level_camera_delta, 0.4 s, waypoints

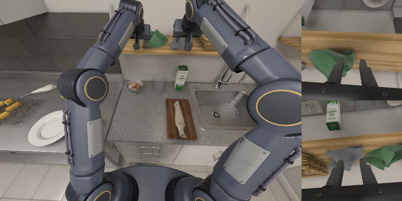R 150 195 569, 4 67 75, -100 0 5, 32. L -48 233 651, 9 69 71, -99 0 13, 30. Base. Head 3 48. Camera 694, 0 74 67, 100 0 0

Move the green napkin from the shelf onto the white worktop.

R500500500500500500500 L503525523 B500500500
